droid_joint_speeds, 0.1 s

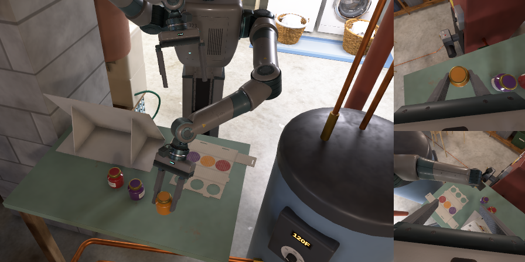R joints 141 30 -114 127 -81 58 73, 526 -65 374, 47 18 -87, 37 -93 0, 128. L joints 88 1 -103 62 70 -53 -132, 820 -113 80, 50 -21 -84, -41 -91 -1, 57. Torso joints 784. Base. Camera 1425 -9 951, -75 -1 -67, -4 100 3

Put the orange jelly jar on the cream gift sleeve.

[0.00, 0.01, 0.00, 0.00, 0.00, 0.00, 0.00, 0.00, 0.11, 0.42, -0.05, 1.00, -0.27, -0.24, 0.52, 0.65, 0.000, 0.000, 0.000, 0.00]
